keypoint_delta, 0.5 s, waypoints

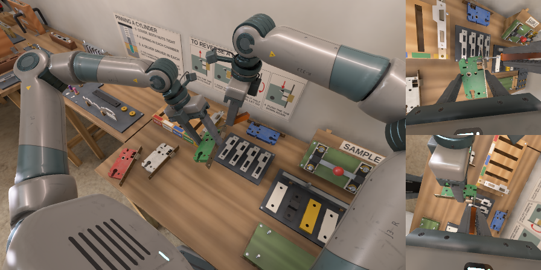R 83 458 430, -8 100 4, 38 0 93, 15. L 14 538 404, 48 86 -19, 79 -51 -32, 69. Base. Camera 1537, -1 78 63, 100 1 0

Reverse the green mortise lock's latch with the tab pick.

R543454456506500513495500487 L499502498488508503503495499 B500500500
